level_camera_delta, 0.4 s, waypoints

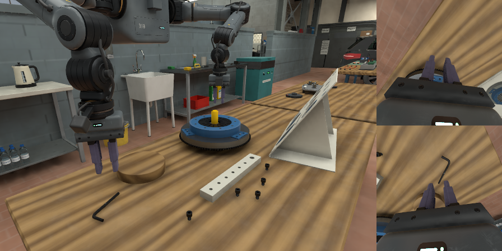R -193 251 446, 1 100 0, -97 1 -23, 25. L 142 241 1038, 0 100 0, 98 0 -18, 25. Base. Camera 1218, -1 33 94, 100 2 0

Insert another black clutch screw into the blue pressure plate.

R500500500500500500500 L500500500 B500500625
